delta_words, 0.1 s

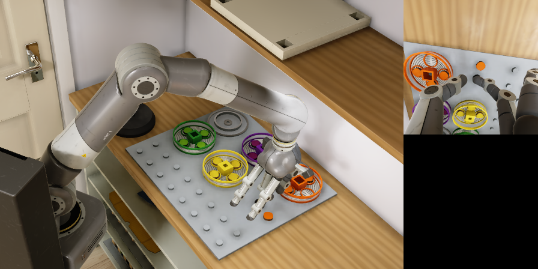R 248 1197 1112, 0 100 0, -77 0 -64, 15, tips 0 -20 176, 30 121 160, 0 18 178, -30 125 157. Base. Camera 1283, 3 67 74, 100 -4 0

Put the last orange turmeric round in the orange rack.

R left 15 down 9 near 27 cw 1t500500500i500503497m500500500r500500500 B500500500
